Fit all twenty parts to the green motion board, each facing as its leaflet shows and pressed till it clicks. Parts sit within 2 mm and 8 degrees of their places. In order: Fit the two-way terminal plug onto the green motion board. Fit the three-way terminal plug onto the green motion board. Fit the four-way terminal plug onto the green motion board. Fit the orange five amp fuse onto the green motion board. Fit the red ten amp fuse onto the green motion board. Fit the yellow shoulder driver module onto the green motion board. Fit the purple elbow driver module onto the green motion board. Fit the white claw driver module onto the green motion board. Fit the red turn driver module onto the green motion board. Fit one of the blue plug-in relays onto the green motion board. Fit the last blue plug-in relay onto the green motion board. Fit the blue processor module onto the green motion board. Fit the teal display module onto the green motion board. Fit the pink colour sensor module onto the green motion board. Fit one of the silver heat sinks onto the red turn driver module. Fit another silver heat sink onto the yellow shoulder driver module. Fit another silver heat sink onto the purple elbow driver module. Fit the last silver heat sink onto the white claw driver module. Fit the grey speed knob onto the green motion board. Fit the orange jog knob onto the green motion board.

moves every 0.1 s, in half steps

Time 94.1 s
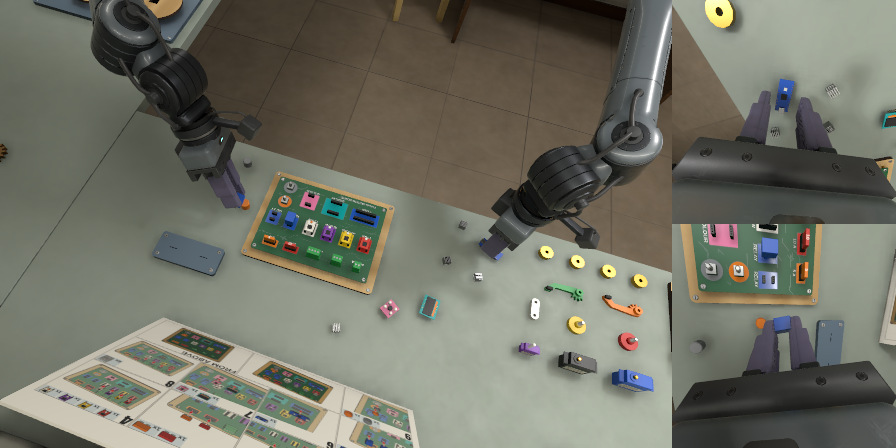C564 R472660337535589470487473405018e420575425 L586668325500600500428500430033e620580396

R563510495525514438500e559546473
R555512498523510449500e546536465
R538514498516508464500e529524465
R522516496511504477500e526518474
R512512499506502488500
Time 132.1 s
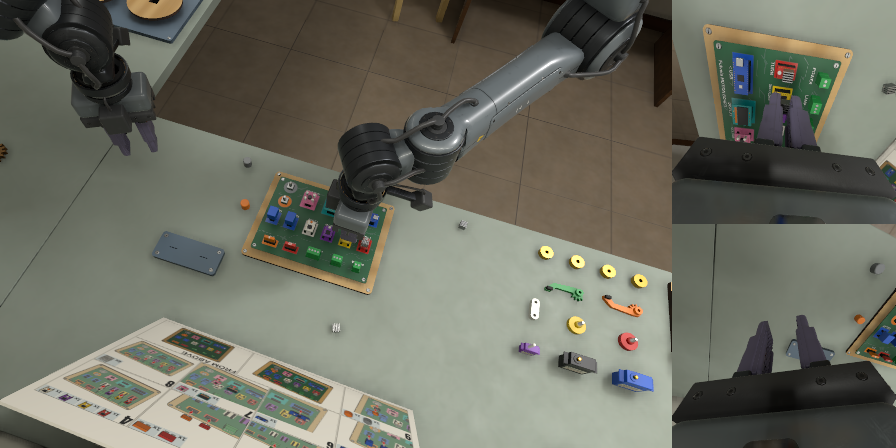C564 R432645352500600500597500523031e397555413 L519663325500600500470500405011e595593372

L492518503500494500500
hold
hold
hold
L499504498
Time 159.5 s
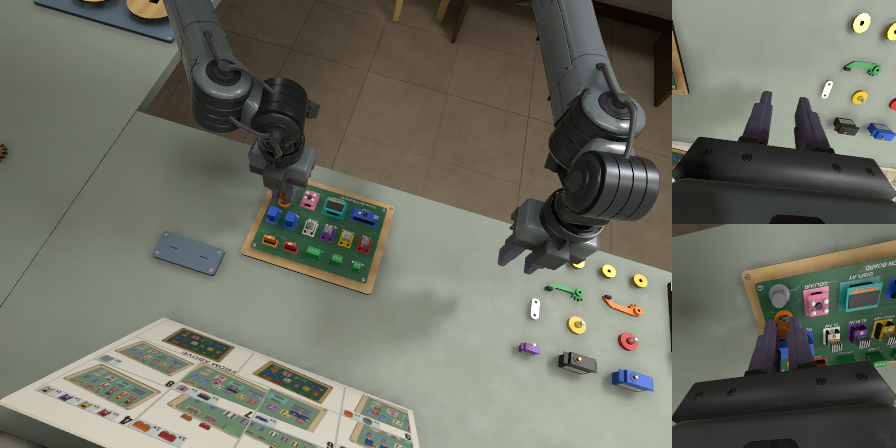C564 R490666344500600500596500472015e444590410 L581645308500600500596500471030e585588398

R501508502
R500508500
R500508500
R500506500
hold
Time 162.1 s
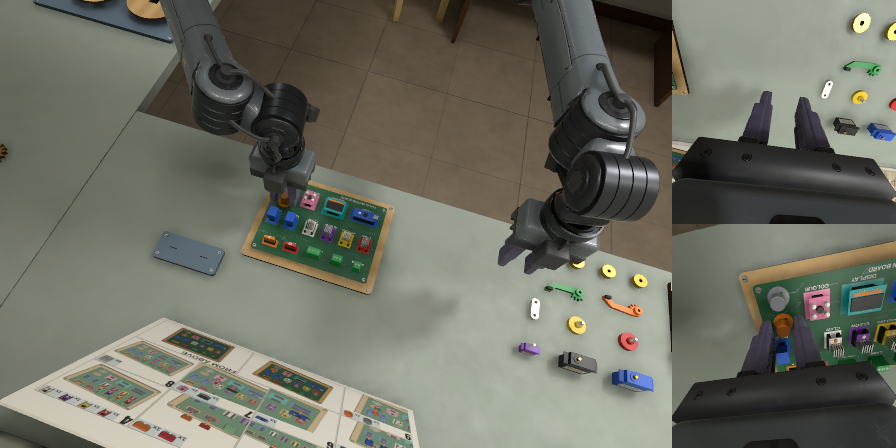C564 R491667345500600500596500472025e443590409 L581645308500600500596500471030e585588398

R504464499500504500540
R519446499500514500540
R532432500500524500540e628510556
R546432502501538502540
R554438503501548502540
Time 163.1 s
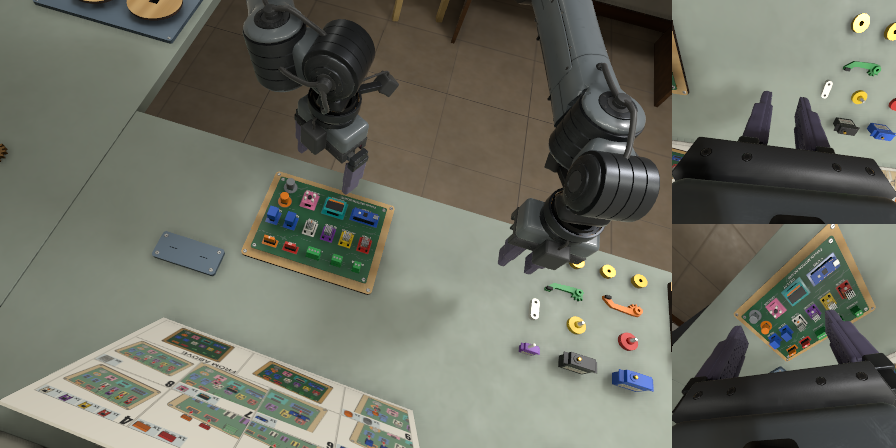C564 R509643345500600500569500428094e476591422 L581645308500600500596500471030e585588398

hold
R502500499500500500500
hold
hold
hold
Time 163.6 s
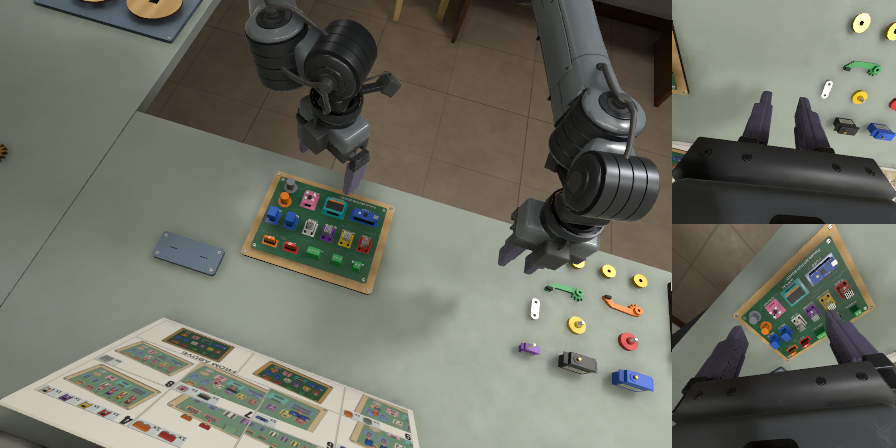C564 R509642345500600500569500427094e476591422 L581645308500600500596500471030e585588398

hold
hold
hold
hold
hold
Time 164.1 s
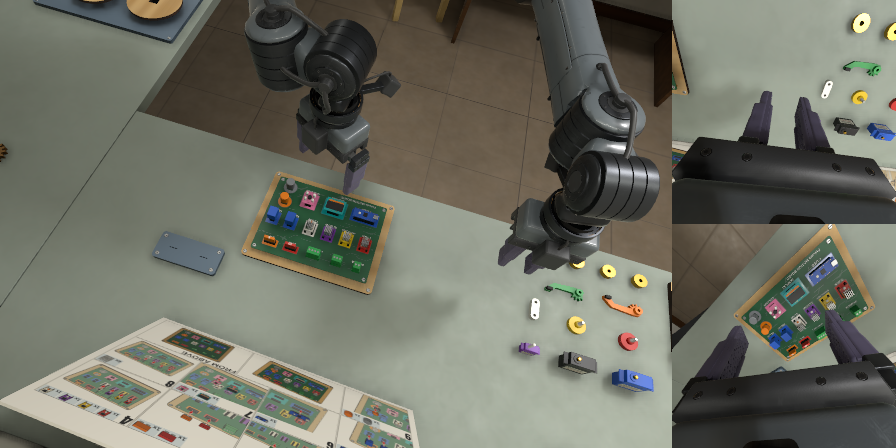C564 R509642345500600500569500427094e476591422 L581645308500600500596500471030e585588398

done
